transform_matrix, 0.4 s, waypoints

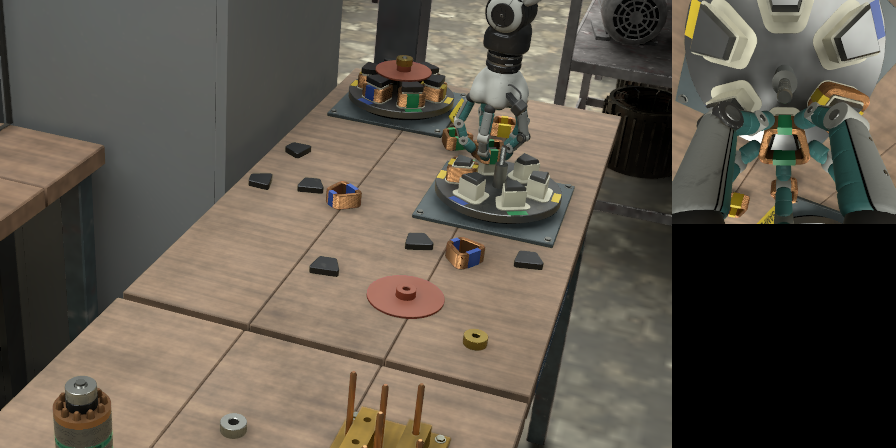R 476 -111 941, 0 -2 -100, 91 -41 1, 49, tips 0 -30 146, 29 -9 145, 20 28 146, -20 27 147, -32 -11 145. Base. Camera 219 1644 1707, 26 -84 -47, -94 -32 6
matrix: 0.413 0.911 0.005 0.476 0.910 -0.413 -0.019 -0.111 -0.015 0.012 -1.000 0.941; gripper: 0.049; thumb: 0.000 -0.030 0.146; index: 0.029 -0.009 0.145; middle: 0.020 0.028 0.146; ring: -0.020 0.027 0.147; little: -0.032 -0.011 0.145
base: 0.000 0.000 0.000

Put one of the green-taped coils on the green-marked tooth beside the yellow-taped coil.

matrix: 0.413 0.911 0.006 0.476 0.911 -0.413 -0.020 -0.111 -0.015 0.013 -1.000 0.922; gripper: 0.034; thumb: 0.000 -0.020 0.142; index: 0.014 -0.007 0.139; middle: 0.004 0.017 0.138; ring: -0.005 0.007 0.135; little: -0.016 0.002 0.137
